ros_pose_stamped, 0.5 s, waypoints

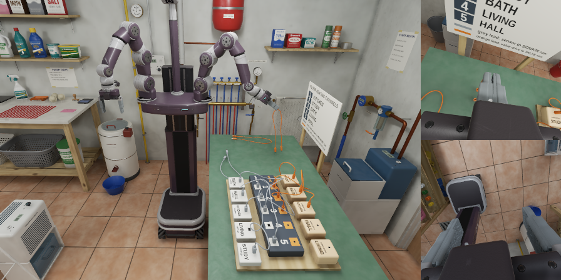R 284 -323 318, 0 0 -100, 0 -100 0, 94. L 186 639 313, 8 82 -57, 99 2 16, 1. Base. Camera 1537 240 823, -88 0 -48, -1 100 1
right_pose: {position: {x: 0.2843, y: -0.3234, z: 0.3185}, orientation: {x: 1.000, y: 0.000, z: 0.001, w: 0.000}}
right_gripper: {position: 0.0940}
left_pose: {position: {x: 0.1859, y: 0.6392, z: 0.3133}, orientation: {x: -0.595, y: -0.656, z: -0.372, w: 0.280}}
left_gripper: {position: 0.0012}
base: {forward: 0.0000, left: 0.0000, turn_left: 0.000}

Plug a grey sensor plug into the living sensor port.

right_pose: {position: {x: 0.2855, y: -0.3237, z: 0.3181}, orientation: {x: 1.000, y: 0.000, z: 0.001, w: 0.000}}
left_pose: {position: {x: 0.3548, y: 0.6467, z: 0.2057}, orientation: {x: -0.628, y: -0.695, z: -0.289, w: 0.198}}
left_gripper: {position: 0.0000}
base: {forward: 0.0001, left: 0.0000, turn_left: 0.000}
